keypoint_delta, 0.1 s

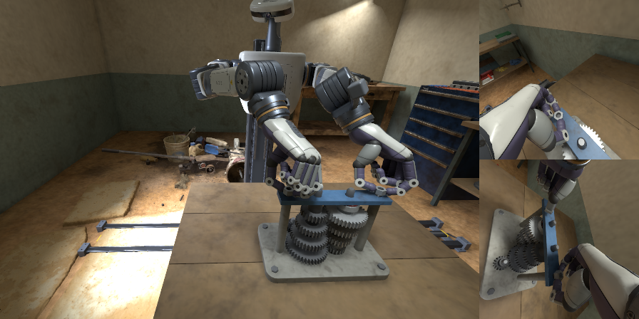R 95 227 324, -18 95 -26, 82 0 -57, 7, tips 17 30 107, 18 60 108, 7 43 74, -10 40 66, -21 39 59. L 274 228 338, -13 92 -38, -95 0 32, 6, tips 17 -31 107, 18 -61 108, 7 -43 74, -10 -40 66, -21 -39 59. Base. Camera 386, 1 43 90, 100 -3 0

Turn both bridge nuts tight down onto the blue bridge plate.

R500500500497500502504500497t500500499i500499499m500500499r500500500l500500500 L500500500496501501505501498t500500498i500501498m500500500l500500500 B500500500
